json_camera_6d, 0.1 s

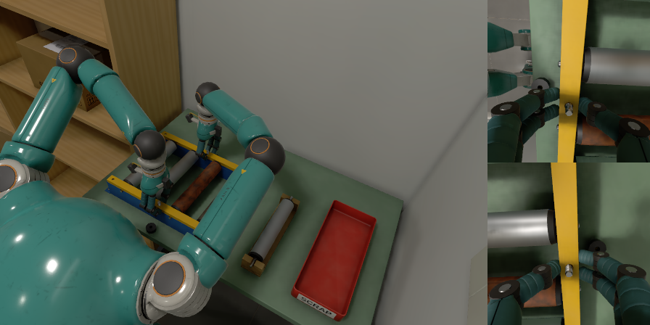R -121 -30 1120, -9 69 72, 48 -60 64, 16, tips 0 -16 144, 12 17 146, -12 17 146. L -242 120 961, -9 69 72, 48 -60 64, 18, tips 0 18 145, 12 -17 146, -12 -17 146. Base. Camera 861, 9 -70 -71
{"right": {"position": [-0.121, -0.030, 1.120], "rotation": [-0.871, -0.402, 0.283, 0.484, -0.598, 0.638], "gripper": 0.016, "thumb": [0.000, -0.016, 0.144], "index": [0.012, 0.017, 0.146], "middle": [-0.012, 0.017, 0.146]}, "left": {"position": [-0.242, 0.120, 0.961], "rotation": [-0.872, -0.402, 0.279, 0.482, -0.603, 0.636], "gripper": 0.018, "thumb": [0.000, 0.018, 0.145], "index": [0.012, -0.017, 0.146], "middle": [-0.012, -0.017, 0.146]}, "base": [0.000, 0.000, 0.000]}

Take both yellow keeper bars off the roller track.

{"right": {"position": [-0.120, -0.031, 1.118], "rotation": [-0.870, -0.403, 0.283, 0.484, -0.598, 0.638], "gripper": 0.001, "thumb": [0.000, 0.009, 0.131], "index": [0.012, -0.003, 0.137], "middle": [-0.012, -0.003, 0.137]}, "left": {"position": [-0.242, 0.120, 0.960], "rotation": [-0.872, -0.402, 0.280, 0.482, -0.603, 0.636], "gripper": 0.002, "thumb": [0.000, -0.008, 0.132], "index": [0.012, 0.004, 0.137], "middle": [-0.012, 0.004, 0.138]}, "base": [0.000, 0.000, 0.000]}
